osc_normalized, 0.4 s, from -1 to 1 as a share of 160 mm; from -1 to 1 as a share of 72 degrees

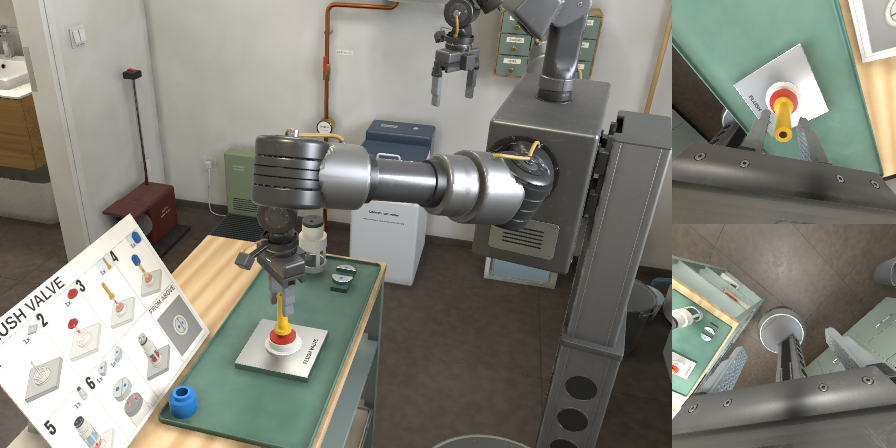R 314 -310 382, 0 0 -100, -48 -88 0, 110. L 453 342 124, 0 0 -100, 84 -54 0, 38. Camera -42 1214 838, 35 -81 -47, -91 -41 2

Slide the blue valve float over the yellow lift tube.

[0.000, 0.000, 0.000, 0.000, 0.000, 0.000, -1.00, 0.082, 0.210, 0.122, 0.001, -0.002, -0.052, 0.20]
